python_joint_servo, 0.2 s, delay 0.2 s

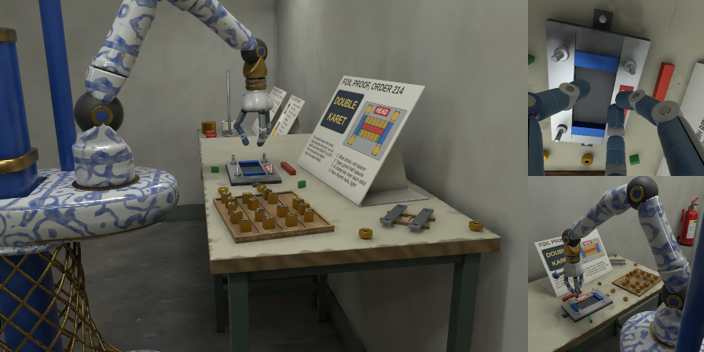R joints -17 20 7 107 -3 50 44, 464 173 89, 4 2 -100, 95 -32 3, 20, tips 0 -37 146, 8 4 147, -7 4 147. Torso joints 507. Base. Camera 291 -1189 359, 13 96 -26, 99 -14 -2
arm.servo_j([-0.303, 0.357, 0.117, 1.875, -0.047, 0.871, 0.771])
arm.gripper.move(0.020)
arm.move_thumb(0.000, -0.037, 0.146)
arm.move_index(0.008, 0.004, 0.147)
arm.move_middle(-0.007, 0.004, 0.147)
torso.move(0.507)
base.move(0.000, 0.000, 0.000)

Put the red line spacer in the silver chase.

arm.servo_j([-0.165, 0.408, 0.265, 1.805, -0.129, 0.919, 0.019])
arm.gripper.move(0.019)
arm.move_index(0.007, 0.004, 0.146)
arm.move_middle(-0.007, 0.003, 0.146)
